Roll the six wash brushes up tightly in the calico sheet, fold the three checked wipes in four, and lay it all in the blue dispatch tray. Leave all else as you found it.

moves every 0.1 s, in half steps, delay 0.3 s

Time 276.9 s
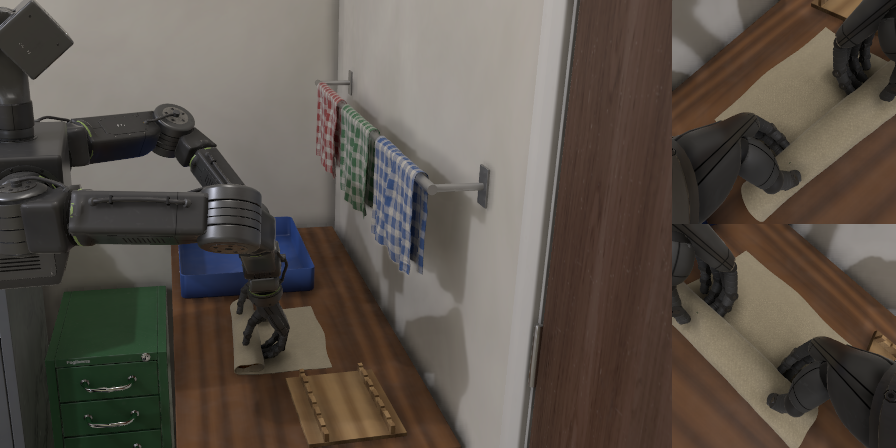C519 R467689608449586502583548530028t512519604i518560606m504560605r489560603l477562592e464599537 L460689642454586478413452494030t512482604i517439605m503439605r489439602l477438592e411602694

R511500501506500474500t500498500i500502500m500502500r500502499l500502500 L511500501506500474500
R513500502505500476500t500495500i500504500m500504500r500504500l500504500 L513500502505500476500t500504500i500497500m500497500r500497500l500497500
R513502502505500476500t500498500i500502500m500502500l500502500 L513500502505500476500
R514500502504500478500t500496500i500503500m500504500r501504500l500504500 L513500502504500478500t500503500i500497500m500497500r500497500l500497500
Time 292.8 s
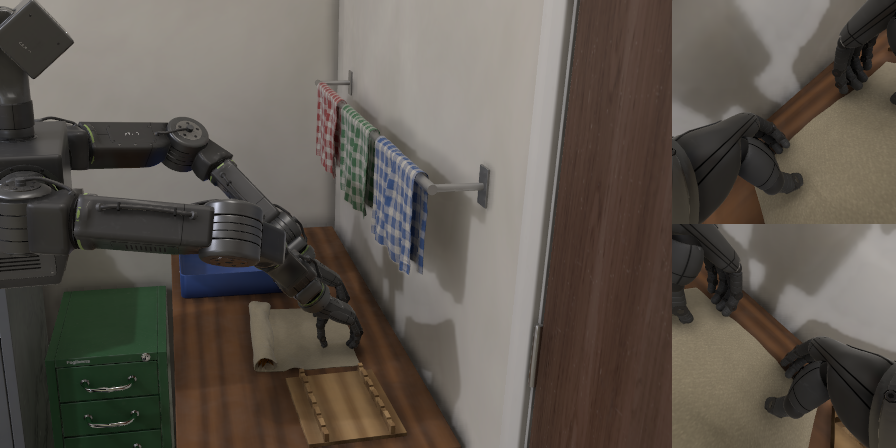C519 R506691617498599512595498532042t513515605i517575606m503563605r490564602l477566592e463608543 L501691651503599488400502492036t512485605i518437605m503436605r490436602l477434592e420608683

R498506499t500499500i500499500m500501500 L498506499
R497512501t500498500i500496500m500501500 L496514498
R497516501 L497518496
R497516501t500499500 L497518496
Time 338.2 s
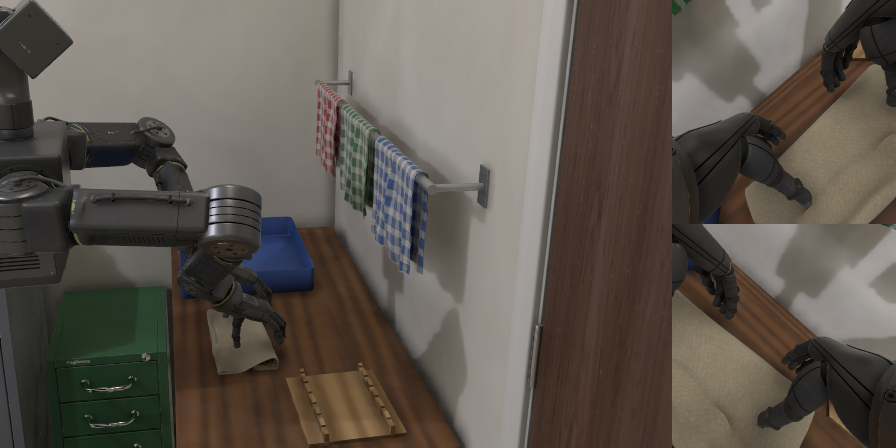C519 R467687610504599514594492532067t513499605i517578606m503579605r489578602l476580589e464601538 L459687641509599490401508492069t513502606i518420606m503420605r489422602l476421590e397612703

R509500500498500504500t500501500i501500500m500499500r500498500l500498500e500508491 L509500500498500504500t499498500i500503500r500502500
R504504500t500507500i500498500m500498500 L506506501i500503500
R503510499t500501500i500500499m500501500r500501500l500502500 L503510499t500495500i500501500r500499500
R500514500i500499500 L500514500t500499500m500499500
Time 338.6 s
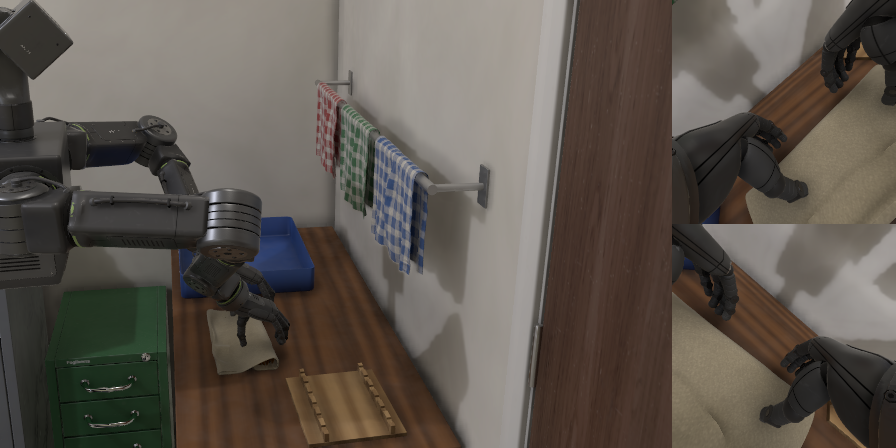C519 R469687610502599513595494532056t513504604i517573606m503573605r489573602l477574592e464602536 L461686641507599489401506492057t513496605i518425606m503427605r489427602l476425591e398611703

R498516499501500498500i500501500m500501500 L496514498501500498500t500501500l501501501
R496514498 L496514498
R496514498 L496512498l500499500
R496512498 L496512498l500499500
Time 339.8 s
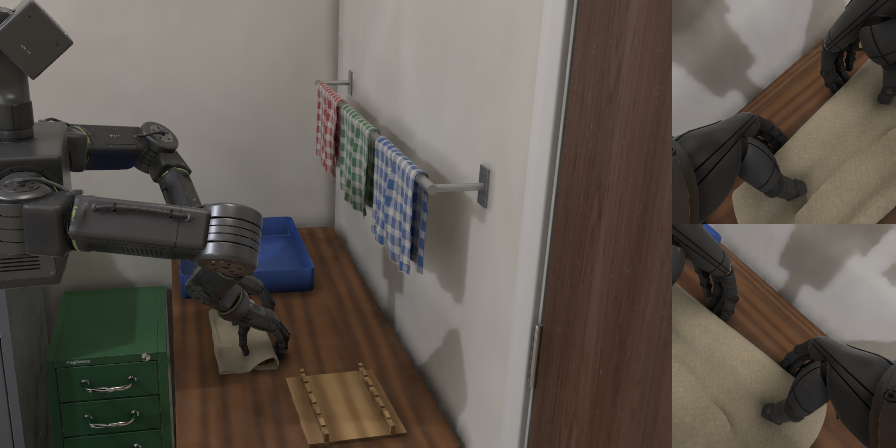C519 R469692610502599513595494532051t513508604i517572605m503572605r489570602l477571592e464607536 L461692641506599489400505492053t512493605i518427605m503428605r489430602l477429592e399615702

Rt500504500i500498500m500499500r500498500l500498500 Lt501488498i500507499m500504499r500504500l500504500
R496498498501500498500t500508499i500496500m500497500r500497500l500497500 L496500498501500498500t501488498i500507499m500505499r500504500l500503500
Rt501513498i500493499m500497499r500496500 L496500498501500498500t500490498i500507499m500506499r500505500l500504500
R496498498499500497500t501512498i500493499m500496499r500496500l500497500 L496500498t500491499i500508500r500505500l500504500
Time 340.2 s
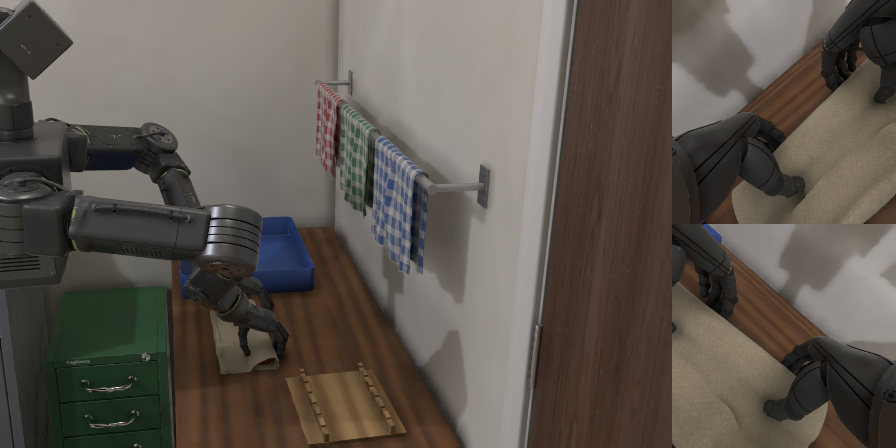C519 R469692610503599513595493532044t513511605i517568605m503568605r490567602l477568592e464608536 L460692641507599489401506492044t513488605i518432605m503431605r489434602l477433592e399615702

Rt501510498i500493499m500495499r500496500l500496500 L496500498501500498500m500504500r500504500l500504500
R498500499501500498500m500496500r500496500 Lt500492499i500508499r500503500l500503500
R498500499501500498500t500507499i500494500m500496500r500496500l500496500 L498498499499500497500t500493499i500507499m500504500r500503500l500504500
Ri500495500m500497500 L498498499t500493499i500507499m500504500r500504500l500504500
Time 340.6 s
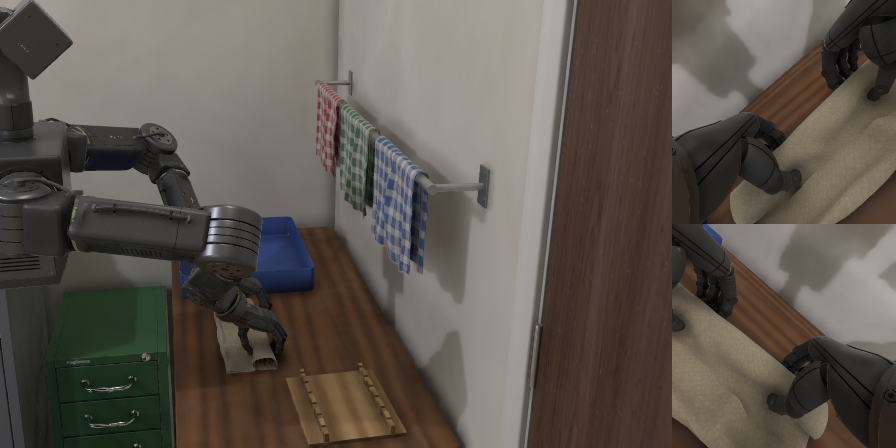C519 R469692610504599513594492532031t513521603i518563605m503565604r490563602l477564592e464608536 L460692641508599490401507492031t513480604i518436605m503437604r489439602l477437592e399615702

R498500499501500498500t500506499m500497500r500497500l500497500 L498500499501500498500i500507499
R498500499t500507499i500495499m500497500r500496500l500497500 L498500499501500498500t501492498m500504500r500503500l500503500
R499500497501500498500i500495499m500497500l500497500 Lt501491498i500507499
Rt501507499i500495499r500496499l500497500 Lr500502500l500502500
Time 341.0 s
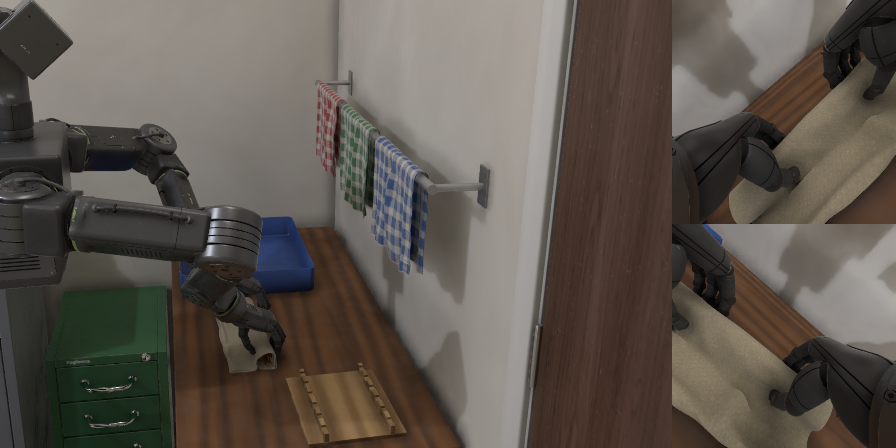C519 R469692610505599514594491532023t513524603i518559605m503561604r490559603l477560592e464608536 L460692641509599489401508492024t513477604i518440605m503441605r489444602l477442592e398616702

Rt501508498i500494499m500497500 L498500499501500498500m500503499r500502500
Rl500498500 Li499507499m500504499r500503500l500502500
R498500499t501509498r500497500l500498500 Lt500490497
Rm500498500 Li499507499
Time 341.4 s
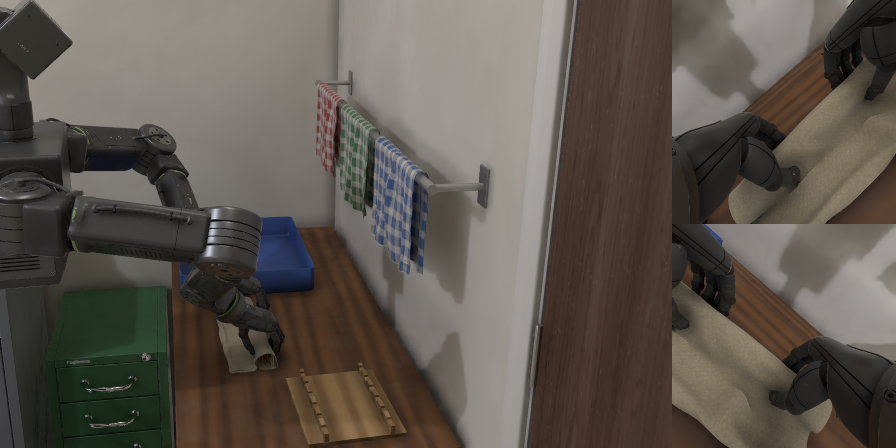C519 R469692610505599514594490532021t513525604i518558605m503558604r489557603l477557592e464609536 L460692641510599490401509492023t513477604i518441605m503442605r489445603l477444592e398616702

R498500499501500498500i499495499r500497500l500498500 L498502499
Ri499494499
Rt501510497r500497499l500497500
Rm500498499r500497499
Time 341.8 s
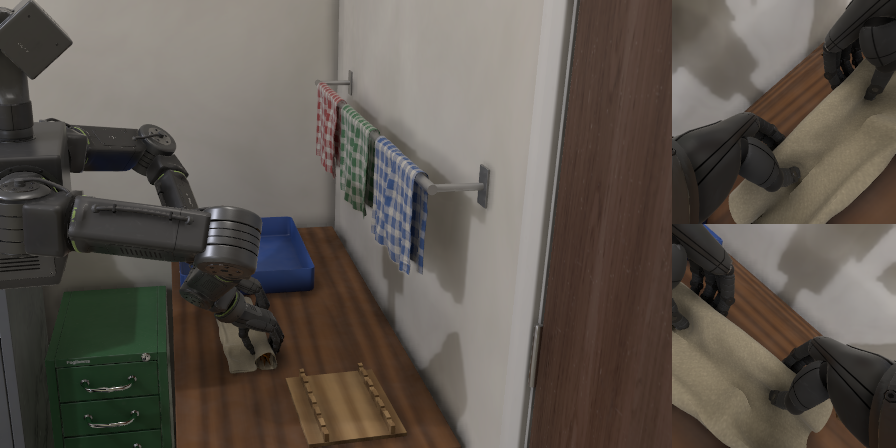C519 R469692610506599514594490532020t513525604i518557605m504557605r489556603l477556592e464609536 L460692641511599490401510492022t513477604i517442605m503443605r489446603l477446592e398616702

hold
Rm500498500
hold
hold
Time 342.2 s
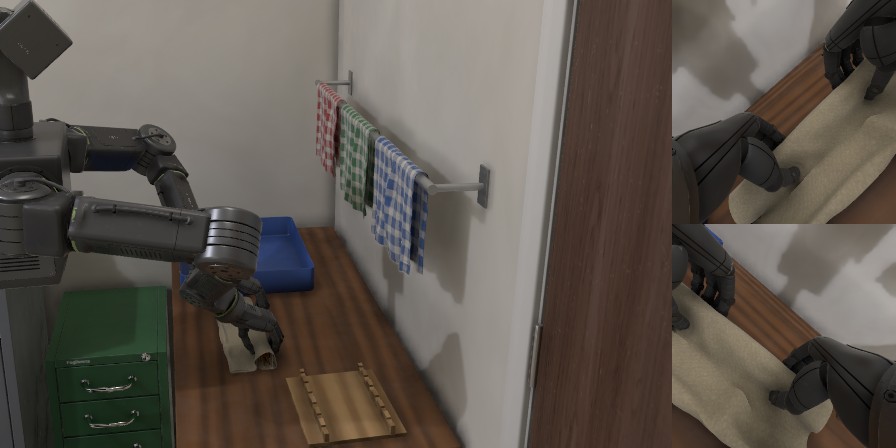C519 R469692610506599514594489532019t513524604i517556605m503556604r489555603l477555592e464609536 L460692641511599490401510492022t513478604i517442605m503443605r489446603l477446592e398616702

hold
Lt500494499i500504499m500502500
hold
Rr500497500
Rt501510498 Lt500492498i500505499
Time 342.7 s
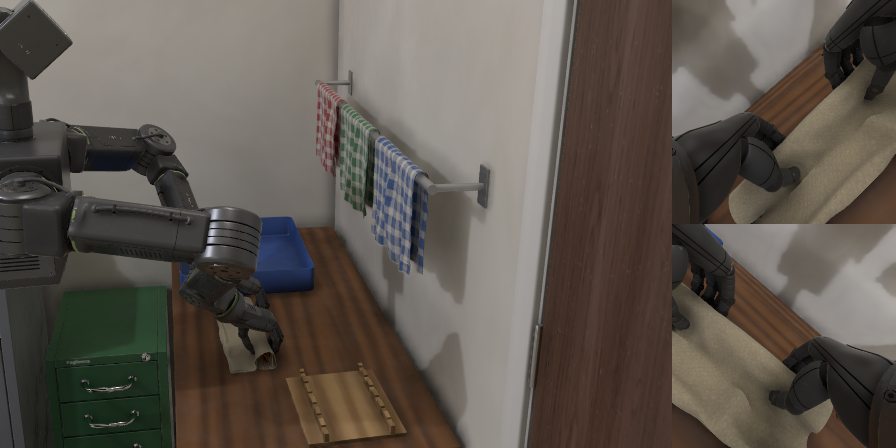C519 R469692610506599514594489532019t513525604i517556605m503556605r489555602l477555592e464609536 L460692641511599490401510492022t513477604i517442605m503443605r489446603l477446592e398616702

Lt500491498i500506499m500503499
Rt501509498 Lt500490498
Rl500498499 Lt500488498i499507499m500504499
Rt501507498i500496499 Lt500488497r500503499l500501500
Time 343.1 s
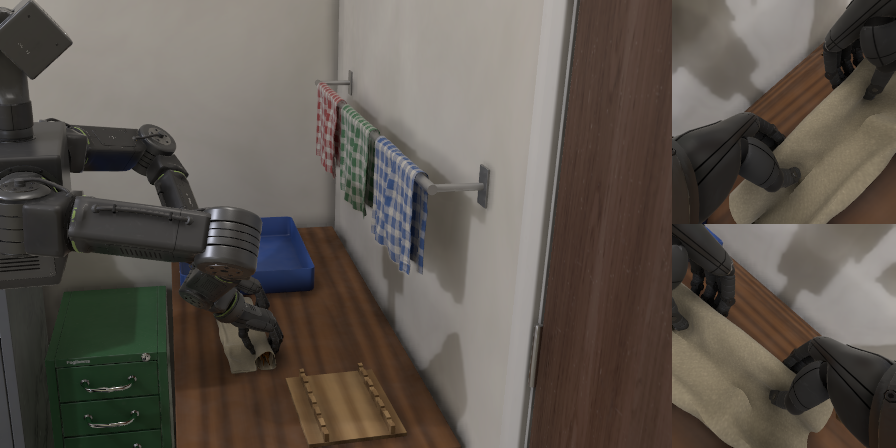C519 R469692610506599514594489532018t513525604i517556605m503555605r489554603l477555592e464609536 L460692641511599490401510492023t513478604i518442605m503443605r489446603l477446592e398616702

hold
Rt501506499 Lt500492498i500505499r500504499l500501500
Ri500497500
Li500506499
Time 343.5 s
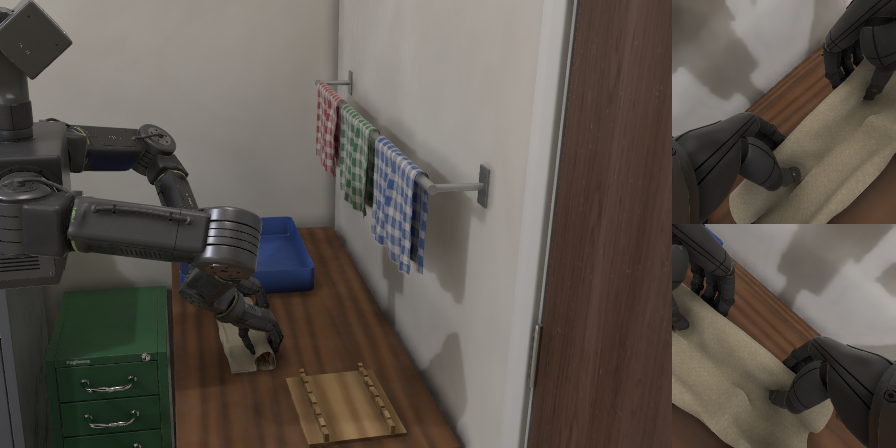C519 R469692610506599514594489532018t513525604i517556605m503555605r489554603l477555592e464609536 L460692641511599490401510492022t513478604i517442605m503443605r489446603l477446592e398616702

Rr501497499l500498500 Lt500490498
Rt500506499 Lt500491498r501503499
Rt500504499i500498499
Rt500504499l500498500 Lt500492498i500505499l500501500
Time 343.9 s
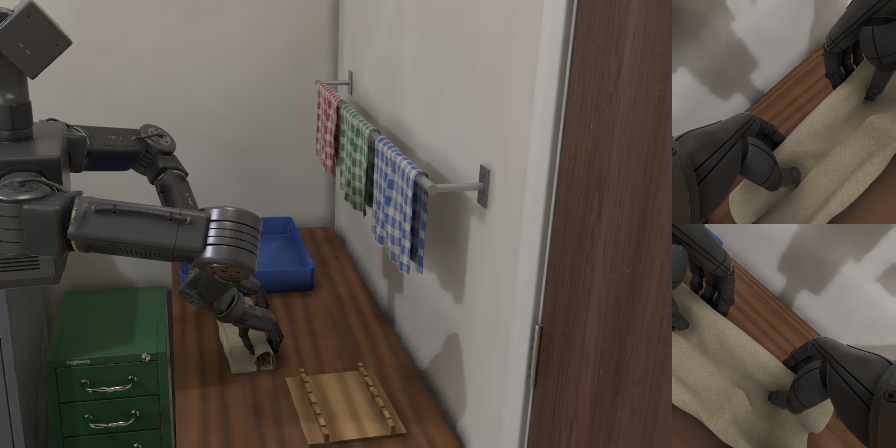C519 R469692610506599514594489532019t513524604i518555605m503555605r489554603l477554592e464609536 L460692641511599490401510492022t513478604i518443605m503443605r489447603l477447592e398616702

Rt500503499i500499500m500500501
Lt500493499i500504499
Lr500502499
hold
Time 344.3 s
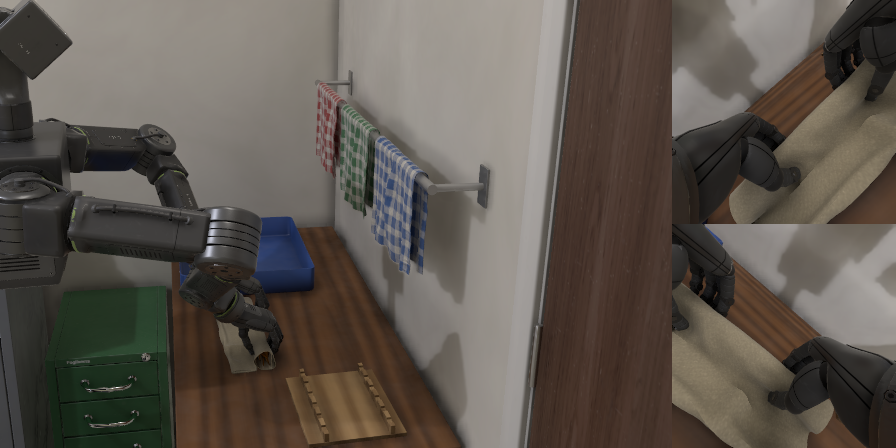C519 R469692610506599514594489532020t513523605i518555605m503555605r490553602l477553592e464609536 L460692641511599490401510492022t513478604i518443606m503444605r489447603l477448592e398616702

Rt500504500 Lt500494499
R499500497499500502500 L498502499m500502500
R499498497t500504500 L500498500499500502500t500493498
R501492498497500505500t500503499r500499500l500500499 L503494499500500504500t500489498i499506499m501503499
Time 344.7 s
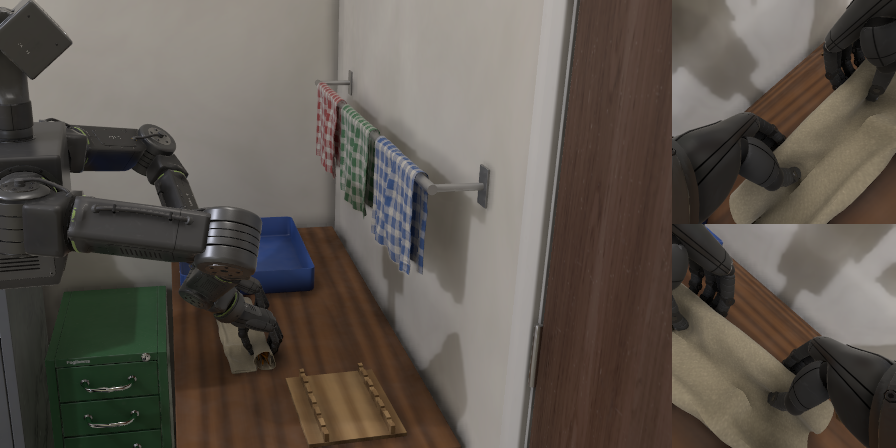C519 R469692610506599514594489532021t513522604i518555605m503555606r490553602l477553592e464609536 L460692641511599490401510492022t513478605i518443605m503444605r489447602l477448592e398616702

R501488498498502508500t500503499i500499500r500501500l500502500 L504488500499500506500t500488497
R503482499497502510500m500499500r500502500l500503500e502474501 L506482501498500508500t500487497i500507499m500504499
R503478499497502510500t500502500i500498500 L506478501497500510500t500487497i500508498l500501500
R503474499497500512500t500506499i500497499m500498499r500495500l500496500 L508476502497498512500t500489497i500507498
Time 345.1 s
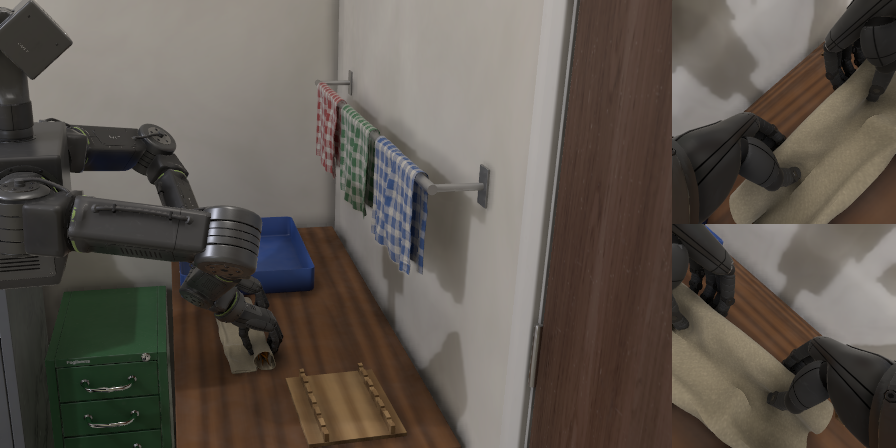C519 R469692610505599514594490532022t513521605i518555605m503555606r490552602l477553592e464608536 L460692641510599490401509492021t513478605i518444605m503444606r489447602l477448592e398616702

R504472500496500513500t501511498i500495499m500497499 L508474502498498513500t500494499i500504499l500501500
R507472499497500516500t501514496i500493498m500496498 L511472501498498514500t500496499m500502499r500501500e519462493
R511470501497500516500l500498500 L513470502497500516500
R513470502496500518500t500510498i499495499l500498500 L514470502498500519500l500501500
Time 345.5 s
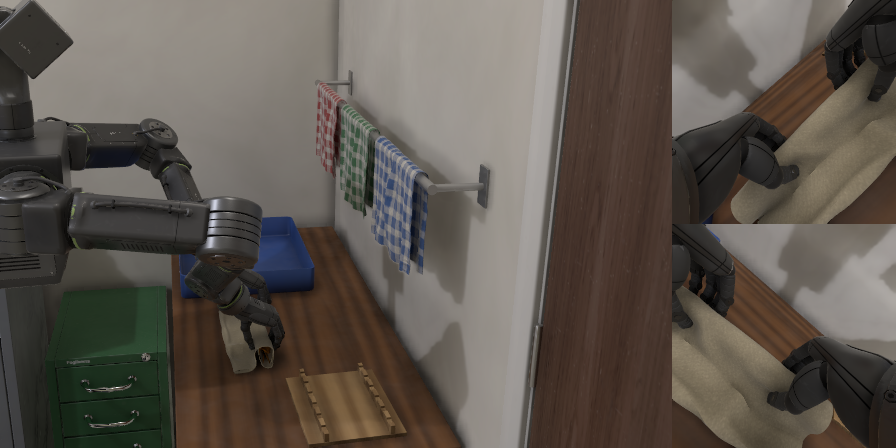C519 R469689610500599512595496532021t513522605i518555606m503555606r490553603l477555592e464604536 L461689642504599488400503492017t513475604i518445605m503445605r489448602l476449592e399612702

R514468502495500520500t500508498i499496499m500498500 L514468502497500521500m500503499
R514468502497500521500r500498499 L514468502497500521500
R514468502497500521500t500507498e497464501 L514468502495500520500
R515468501497500521500t500505499i500497499m500499500r500497499l500498500 L516468503495500520500
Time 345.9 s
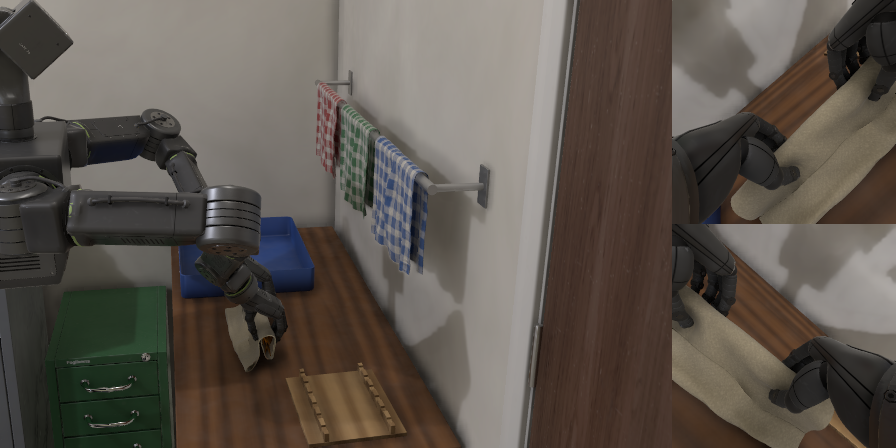C519 R471684610491599510595506532015t513525604i518554605m503553604r490550603l477552592e464599535 L463684642496599487401494491019t513477605i518445605m503445605r489447603l476449592e402606701

R515470501495500520500t500504499i500498499 L514468502497500521500
R515472501494500522500t500503499i500498500 L514470502497500521500e519470485
R514472502497502521500i500499500 L514472502497500521500e519470483
R513474502497502521500m500501500 L513474502497500521500
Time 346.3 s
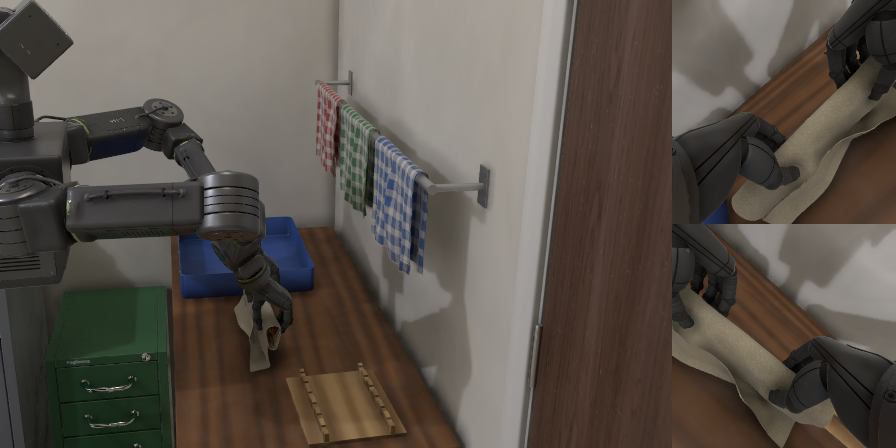C519 R473679610479597508593518532016t513525604i517553605m503552605r489550603l477551592e463593534 L465680643484597484402482492019t513477605i518445605m503445605r489447603l476450592e404600699

R511476501497500521500t500504500 L513476502497500521500
R513476502497500521500 L513476502497500521500t500494499
R513476502497500521500t500506499m500499500e499494506 L513476502495500520500
R511478501495500520500t500505499 L511478501495500520500
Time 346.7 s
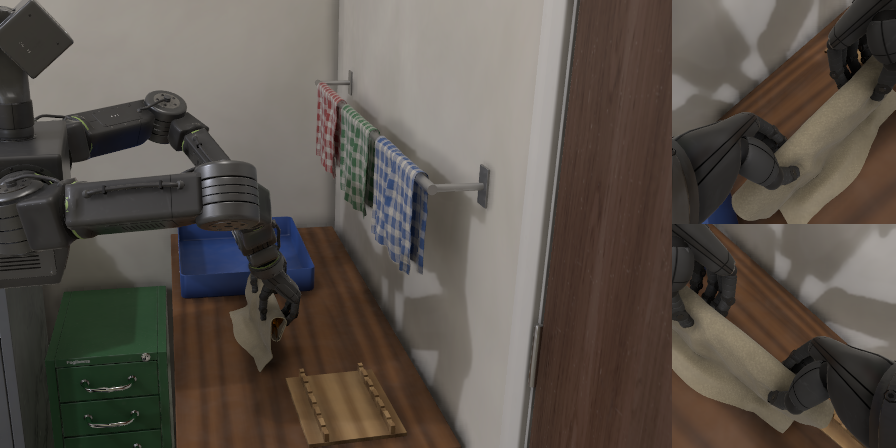C519 R475675611468594505591529531018t513523605i518553605m503552605r489549603l477550592e463590535 L468675643472594482405471492018t513476604i518446605m503446605r489448602l476450592e407595697

R508480502496500518500 L509480500496500518500
R506484501498500514500 L504484500t500496499
R503488499497500510500t500504499 L503488499498500508500i499502500
Lt500497500
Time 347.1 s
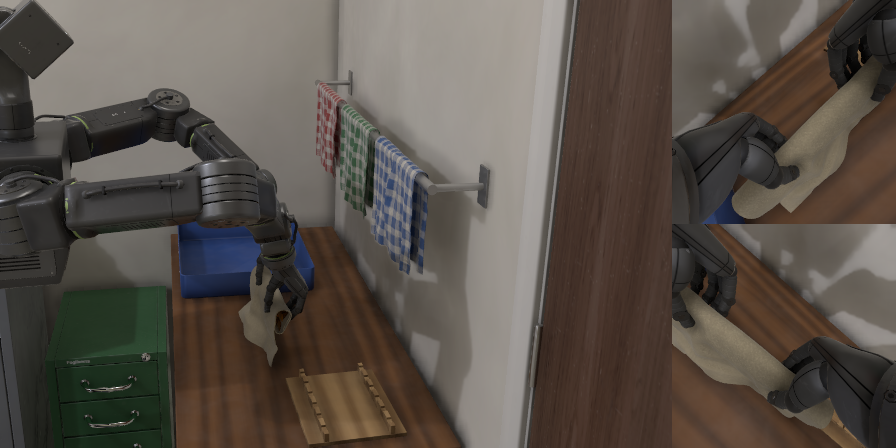C519 R477671611457590503586541530018t513523605i518553605m503553605r489549603l477550592e463589535 L470671643461590480409459493017t513476605i518446605m503446605r489448602l476450592e410594695

R498496499 Lm500502500
hold
Ll501501500
Li500503499m501503499l501502500
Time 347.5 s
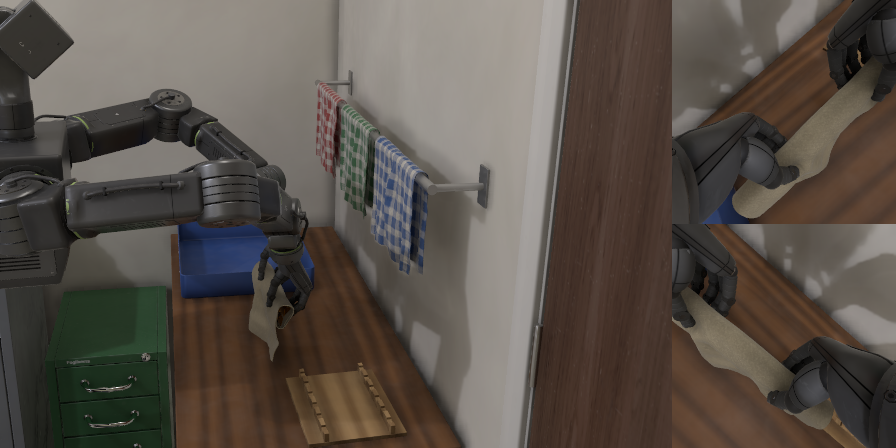C519 R478669611451587501583547530018t513522605i518553605m503552605r489549603l477550592e463589535 L470669643456587478412454494018t512476605i517446606m503446605r489448602l476450592e411594693

hold
hold
hold
hold
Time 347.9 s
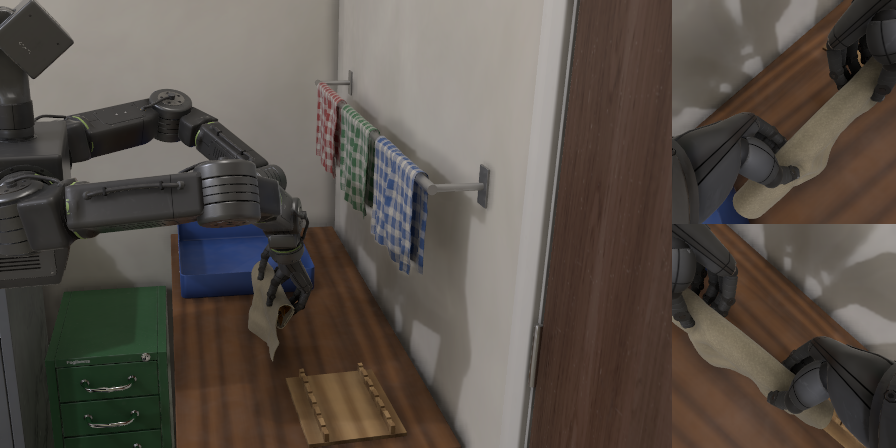C519 R478669611450587501583547529018t513522605i518553605m503552605r489549603l477550592e463590536 L470669644456587478412454494018t512476605i517446606m503446606r489448602l477451592e411594693

hold
hold
hold
hold
